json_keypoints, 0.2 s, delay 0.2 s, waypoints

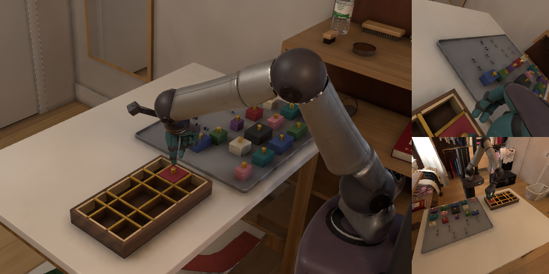R 548 -2 92, 0 2 -100, 27 -96 -2, 22, tips 15 27 124, 24 64 125, 7 64 125, -10 41 61, -21 40 54. Base. Camera -55 990 880, 39 -75 -53, -87 -50 6
{"arm": {"points": [548.5, -4.1, 212.2, 542.4, 17.9, 92.5, 553.6, -22.3, 91.8], "thumb": [15.1, 27.3, 124.4], "index": [24.4, 63.7, 125.2], "middle": [6.8, 64.3, 125.2], "ring": [-9.6, 41.2, 60.5], "little": [-21.5, 40.3, 54.2]}, "base": [0.0, 0.0, 0.000]}

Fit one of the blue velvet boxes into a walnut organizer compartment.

{"arm": {"points": [560.6, -72.9, 222.0, 553.5, -48.1, 102.4, 566.6, -93.7, 101.6], "thumb": [15.1, 25.3, 124.7], "index": [24.4, 68.6, 125.3], "middle": [6.7, 68.4, 125.0], "ring": [-9.6, 39.7, 63.5], "little": [-21.4, 39.0, 56.5]}, "base": [0.5, 0.4, 0.000]}
